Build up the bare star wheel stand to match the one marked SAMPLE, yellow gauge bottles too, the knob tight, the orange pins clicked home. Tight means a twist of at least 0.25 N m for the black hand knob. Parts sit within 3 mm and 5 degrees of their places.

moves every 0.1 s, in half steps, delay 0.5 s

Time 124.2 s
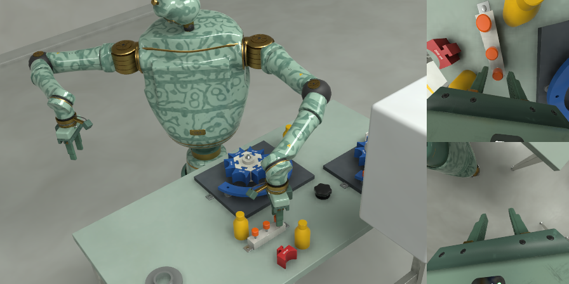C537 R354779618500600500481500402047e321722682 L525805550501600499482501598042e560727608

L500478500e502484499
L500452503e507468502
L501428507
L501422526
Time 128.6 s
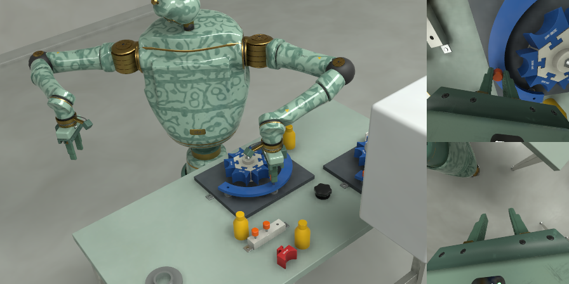C537 R354779618500600500481500402047e321721682 L525799591501600499482501598020e582720627

L500518500
L500516500
L500518500
L500518500
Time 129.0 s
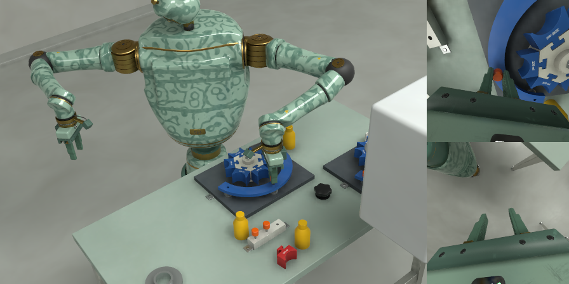C537 R354779618500600500481500402047e321721682 L525800591502600499482501598020e581721627

L500518500
L500518500
L500514500
hold
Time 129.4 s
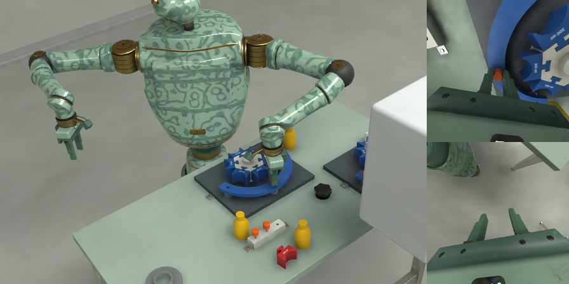C537 R354779618500600500481500402047e321721682 L525803591501600499482501598020e581722626

hold
L500508500
L500502500
L500500500
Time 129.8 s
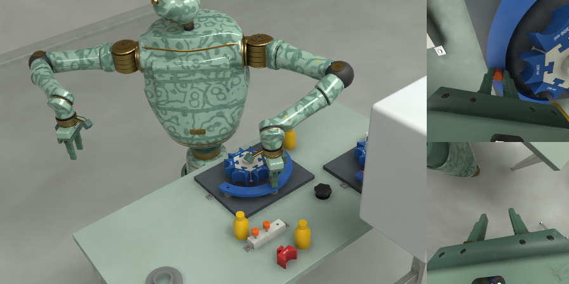C537 R354779618500600500481500402047e321721682 L525804591501600499482501598020e581723626

hold
hold
L500498500
hold
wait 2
